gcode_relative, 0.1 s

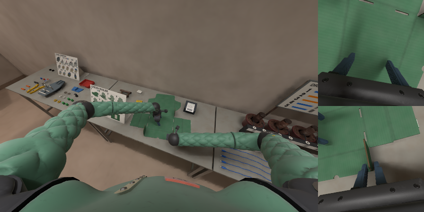R 521 -120 59, 46 -8 -88, -16 -99 0, 18. L 699 -7 32, -3 -20 -98, -99 15 0, 80. Base. Head 0 50. Camera 141 -1 937, 64 0 -77, 0 -100 0

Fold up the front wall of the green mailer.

T1 G91 G1 X0.4 Y-0.1 Z-1.3 A0.0 B0.0 C0.0 S15.1
T2 G91 G1 X0.2 Y0.6 Z-4.1
